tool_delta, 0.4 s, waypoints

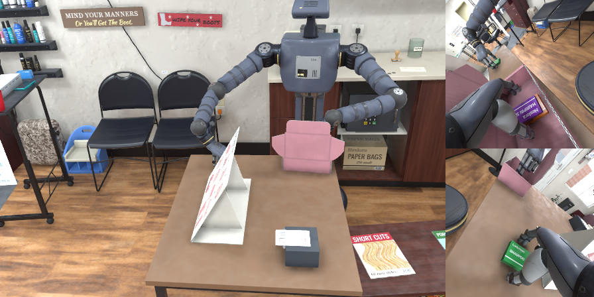R -63 1014 1612, 0 100 -1, 91 0 -41, 72, tips 15 4 124, 24 91 126, 6 92 125, -10 40 66, -21 39 60. L 329 972 1613, 0 100 0, 97 0 -25, 87, tips 15 5 125, 24 -97 125, 6 -97 125, -10 -42 64, -22 -40 57. Base. Camera 1828, -3 49 87, 100 6 0

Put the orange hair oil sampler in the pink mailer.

R500499501501500500488t500506500i500494500m500493500r500500499l500500500 L512542428498492490501t500500500i500500500m500501500r500501502l500500501 B500500500
